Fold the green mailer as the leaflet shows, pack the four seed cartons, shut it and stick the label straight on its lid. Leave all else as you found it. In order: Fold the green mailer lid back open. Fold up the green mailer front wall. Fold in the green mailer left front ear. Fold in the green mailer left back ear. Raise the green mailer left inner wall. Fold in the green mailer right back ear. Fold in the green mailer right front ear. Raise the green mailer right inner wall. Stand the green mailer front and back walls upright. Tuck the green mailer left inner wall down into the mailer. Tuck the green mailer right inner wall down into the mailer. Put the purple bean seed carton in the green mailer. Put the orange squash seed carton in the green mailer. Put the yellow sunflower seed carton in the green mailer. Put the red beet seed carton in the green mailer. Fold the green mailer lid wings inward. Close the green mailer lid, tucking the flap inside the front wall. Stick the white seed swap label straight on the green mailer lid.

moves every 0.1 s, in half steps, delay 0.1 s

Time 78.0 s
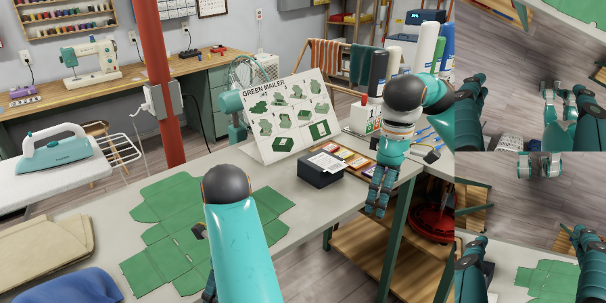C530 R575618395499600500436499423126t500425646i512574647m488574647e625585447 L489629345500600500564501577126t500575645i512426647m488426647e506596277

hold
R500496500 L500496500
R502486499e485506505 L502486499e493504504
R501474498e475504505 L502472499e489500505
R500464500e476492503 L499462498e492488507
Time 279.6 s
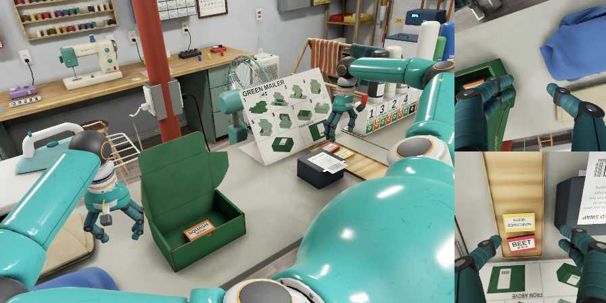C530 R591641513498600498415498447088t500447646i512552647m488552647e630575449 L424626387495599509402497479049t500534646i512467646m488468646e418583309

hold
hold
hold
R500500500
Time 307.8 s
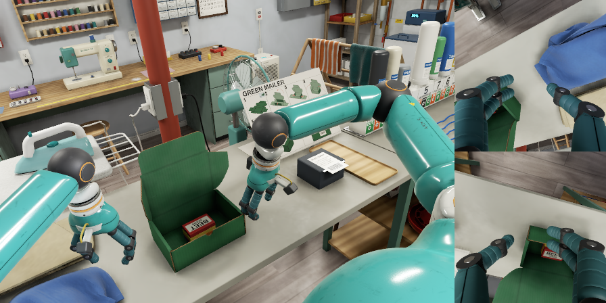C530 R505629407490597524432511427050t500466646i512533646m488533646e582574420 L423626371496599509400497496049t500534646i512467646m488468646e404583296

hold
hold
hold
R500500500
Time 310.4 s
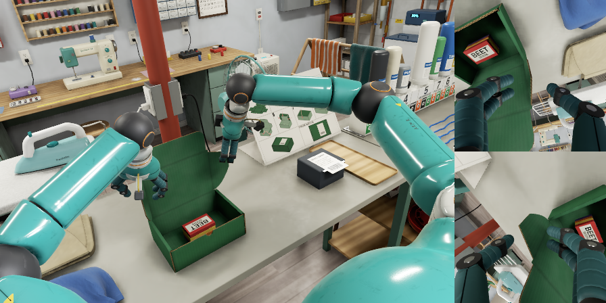C530 R486614454476588541496541409050t500466646i512533646m488533646e573574420 L434614409476588541403481484050t500534646i512467646m488468646e415582321

R489538520e492512502 L489536514500498500500
R487536520499502502500t500505500i500496500m500496500 L489534514500498500500t500495500i500504500m500504500
R490528515499504502500i500495500 L493526511502496499500i500505500m500505500
R495520510499506502500t500505500m500496500 L496520507501494498500t500494500m500505500
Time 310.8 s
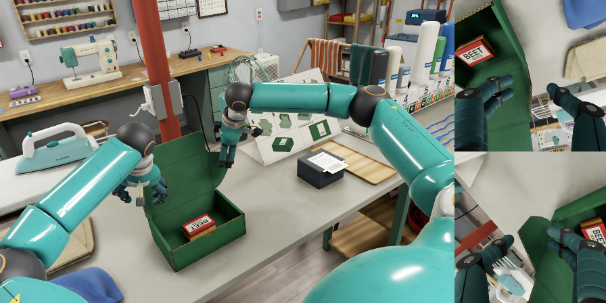C530 R483621458475588540495540408048t500467646i512532646m488532646e572576420 L432621411476588540403481483048t500533646i512468646m488468647e415585322

R497508505499506504500t500506500i500495500m500496500 L499510502501492498500t500494500i500505500m500505500
R501502502499506504500t500506500i500495500m500496500 L500502500503492497500t500494500i500505500m500505500
R502500501497508503500t500506500i500495500m500496500 L499500498503492495500t500494500i500505500m500505500
R502500501497510503500t500506500i500495500m500496500 L499500498503490495500t500494500i500505500m500505500
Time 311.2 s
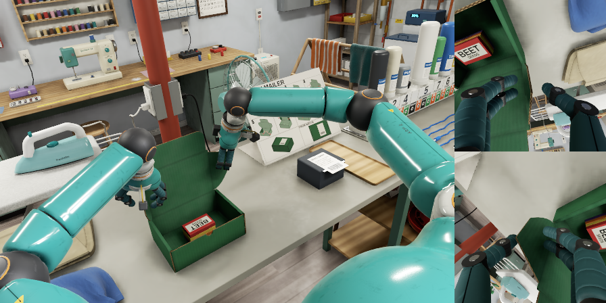C530 R483624459475588540490539408035t500475646i512526646m488527646e571578420 L432624412475588540404483477034t500526646i512474646m488474646e415587323

R500500500499508502500t500506500i500495500m500496500 L500500500503490495500t500494500i500505500m500505500
R500500500499508504500t500506500i500495500m500496500 L502498499503492495500t500494500i500505500m500505500
R500500500497508505500t500506500i500495500m500496500 L501500498501492496500t500494500i500505500m500505500
R502500501497508503500t500506499i500495500m500496500 L499500498501490498500t500494500i500505500m500505500
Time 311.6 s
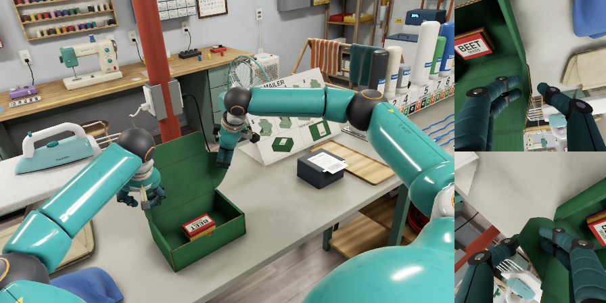C530 R483624460475588540482537409023t500481646i512521646m488523646e571578420 L432624412476588540405487470021t500519646i512480646m488480646e415587322

R502500501497508503500t500500499i500495500m500501500 L500500500503490497500t500494500i500505500m500505500
R501500502497510505500t500499500i500495500 L500500500503490495500t500494500i500505500m500505500
R502500499497512505500i500495500 L502500499503490495500t500494500i500505500m500505500
R505500494497514505500i500495500 L504500499503490495500t500494500i500505500m500505500e500494500
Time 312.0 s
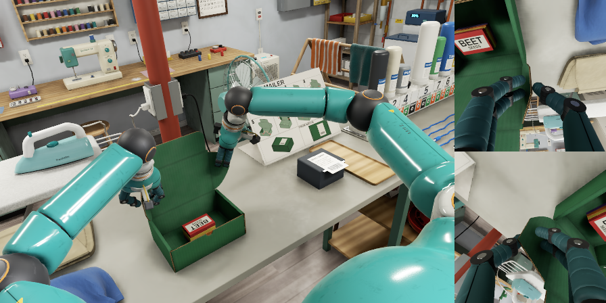C530 R483624460475588539475534409019t500484645i512515647m488524647e571579420 L432624412475588540407491463008t500511646i512485646m488486647e415587323

R506500486495522510500i500495500 L506500500503490495500i500505500m500505500
R508500477493528512500i500495500 L511500501503488495500t500500499i500505500m500500499
R508500471491530513500i500495500 L513500502505486494500i500505500m500500499
R504502470491530513500i500495500 L511500503504486493500t500500499i500505500
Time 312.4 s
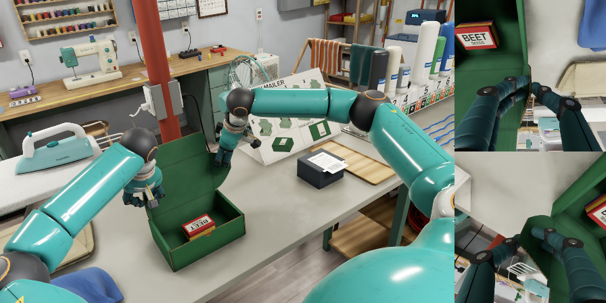C530 R485624457475588540459528413017t500483646i512509647m488524647e573579421 L433624412475588540411495456001t500508646i512491647m488488647e415587323

R500502471492532515500t500506498i500498499m500497499 L511500503504486493500t500492497i500502498m500506498
R496502472492532515500t500510496i500496497m500494498 L511502503505486494500t500486495i500505497m500510497
R494502473491532513500t500509497i500498498m500494499e498496499 L512502505505486494500t500483492i500509495m500512496
R492502473491530513500t500507497i500498498m500493498 L512500505502486493500t500486493i500511495m500510496
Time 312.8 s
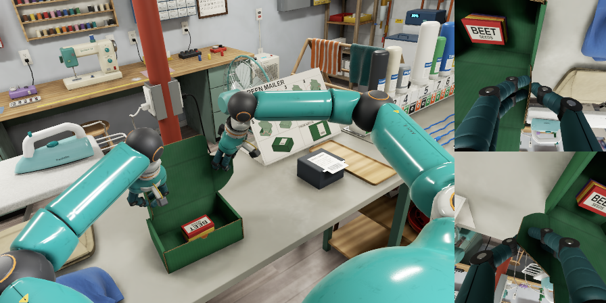C530 R485624451475588540438517424012t500485645i512505645m488524646e574579421 L436624412475588540416501446000t500507645i512492647m488490646e416588325

R486500475492530515500t500507498i500498499m500492498 L512500505502486493500i500512494
R482500476490532515500t500507497i500497499m500492498 L511500507505486494500
R479500479490532515500t500508497i500497499m500492498 L511500507505488494500i500513494m500508497
R478500482491532513500t500509496i500496498m500492498 L511502507504488493500
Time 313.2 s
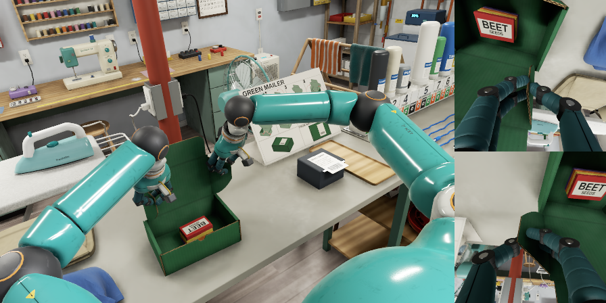C530 R483624445475588540420505440006t500488644i512502644m488520646e572579421 L438624414475588540423506437000t500506645i512490647m488492646e417588327

R477500486491532513500m500494498 L511502507504488493500
R476500488492530515500t500511496i500495498m500494498 L511502507503488495500i500515493m500506498
R474500491492530515500t500510496i500494498m500496499 L511502507503486495500
R475500493493528512500 L511502507504488493500
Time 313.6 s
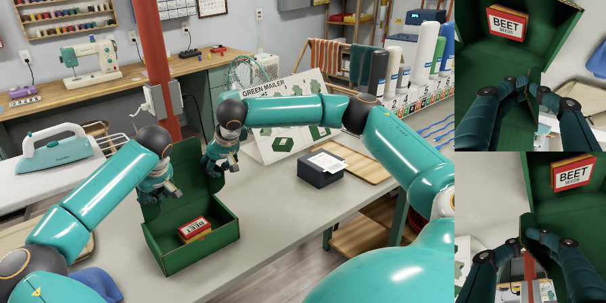C530 R478625442475588540409492460002t500489644i512501643m488516645e567581420 L440625415475588540430512430000t500506645i512490647m488493646e419589329

R484498496496518507500i500492497m500496499 L506500505503494495500
Rt500510496
R498500501i500491496m500498500 L502500501500500500500
R498500501501500502500
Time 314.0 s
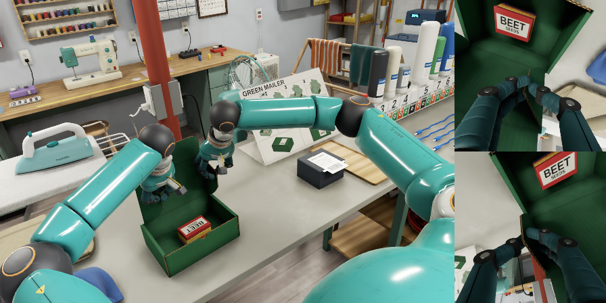C530 R475625441476588540405486474001t500490644i512501644m488514644e564581420 L441625416475588540434515426000t500505645i512492646m488493646e420589330

Ri500490495
Rt500511496
R500500500500502500500m500498499
R500500500497510505500 L502502499500500500500
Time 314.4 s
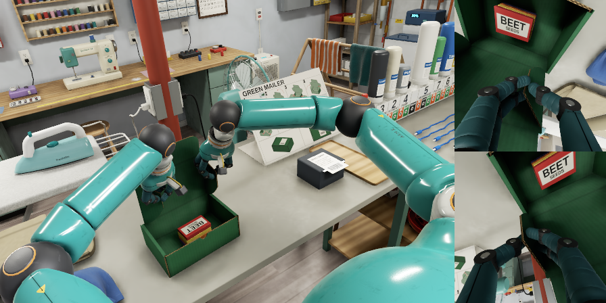C530 R475624441475588540405485474000t500490644i512501644m488514645e564581420 L441625416475588540435515426000t500505645i512492646m488493646e420589330

R500502500493520511500 L503502497500498500500
R499502498491526513500e504502501 L503502495498498501500
R499502498491528513500t500508496m500498499 L503502495499498502500t500488495i500512495m500506497
R497502497491528513500t500506498i500491496 L500504494
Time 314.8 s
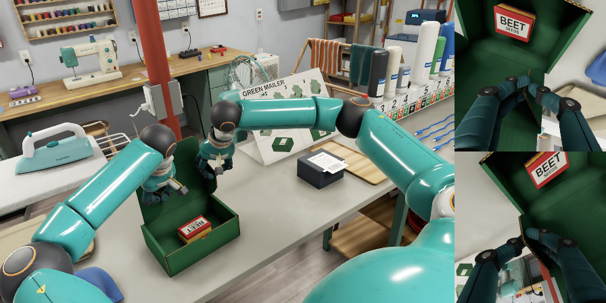C530 R474625440474588539403478487001t500491645i512501644m488515645e564582420 L441625416475588539436515425000t500505645i512492646m488493646e420589330

R494504495491528513500t500508497i500490495m500496499 L499504490500500500500
R492504494493526512500t500509496m500494498 L498504488
R490504495493528512500t500510495i500489494m500493498 L498504488m500508496
R493504496491528513500t500510496 L498504488t500493496i500508496m500506497
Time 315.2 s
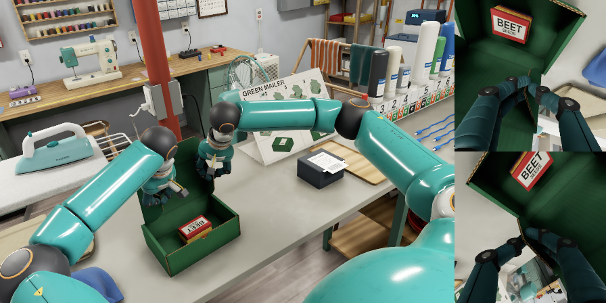C530 R473625439474588539406468508001t500490645i512501644m488517645e563583420 L441625414474588539436515425000t500505645i512493646m488492646e419590329

R493504496491526511500 L499504490t500493497
R496504499495516506500 L500504494i500507497
R500504500499506502500
Lt500492496m500507497
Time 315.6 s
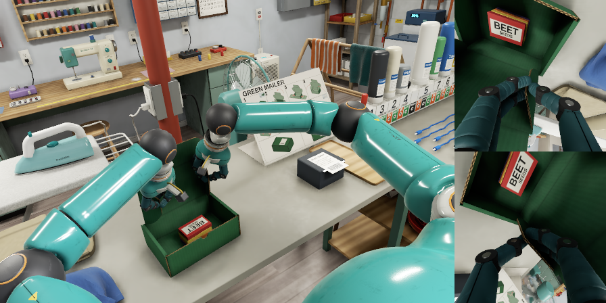C530 R472625438474588539411462526001t500491645i512501645m488517645e561584419 L441626411474588539436515425000t500505645i512493645m488491646e418590327

hold
R502504501500500500500 L499504498
R510516491509496503500t500509496i500488493 L507514488501502502500t500493497
R519528480519492507500e536506508 L515526475501502504500t500492496
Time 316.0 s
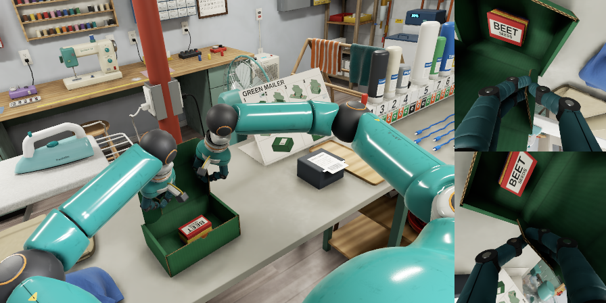C530 R472625437473588540412461526001t500491645i512501645m488517645e562584420 L441626411474588539436515425000t500505645i512493646m488491646e417590327

R524536474522492510500 L519534472504504507500t500491495i500508496m500509496
R520540477524494512500 L517536474507506510500t500489495i500509496
R517542480524496512500 L512538476511508516500m500510496
R513540481524496512500i500487493m500494499 L508536479514508519500t500489495
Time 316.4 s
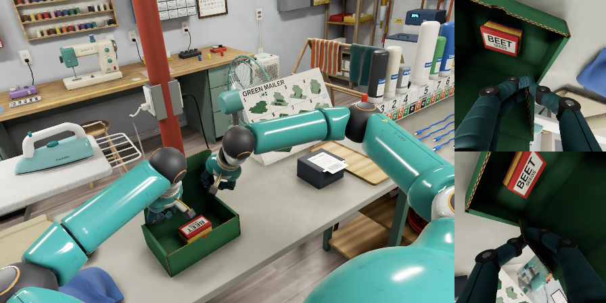C530 R476631432465578552414451514001t500491644i512501645m488516645e569587421 L445632405471585543433514427000t500505645i512495645m488492645e415593323

R510540485522496510500 L507536481516508518500i500506498
R509540489519496507500 L503536482516508520500
R508538491518494505500t500508497i500486492 L502536485517508522500
R507538494520494503500 L500536487518510524500
